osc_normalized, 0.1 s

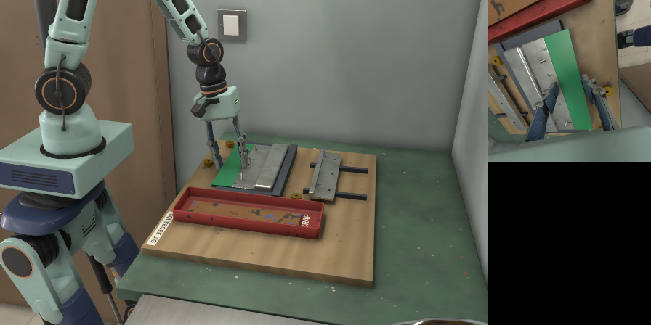R 367 161 62, 21 2 -98, -98 -3 -21, 54. Base. Camera 715 -982 644, -24 86 -44, 96 26 0

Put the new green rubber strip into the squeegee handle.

[-0.013, -0.004, 0.004, 0.000, 0.000, 0.000, 0.22, 0.000, 0.000, 0.000]
